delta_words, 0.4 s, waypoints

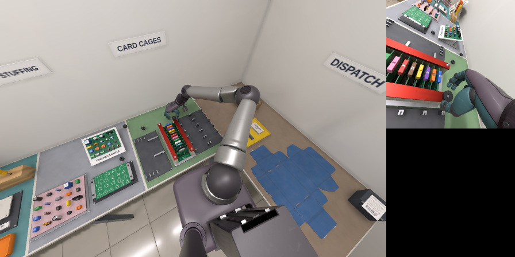R -142 723 572, 0 100 0, -99 0 -14, 37, tips 19 22 124, 23 73 125, 6 73 125, -10 40 66, -21 39 60. Base. Camera 824, 0 84 55, 100 0 0

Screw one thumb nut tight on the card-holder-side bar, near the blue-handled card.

R away 2 ccw 48 open 1t495498500i500500499m500500500r500500500l500500500 B500500500
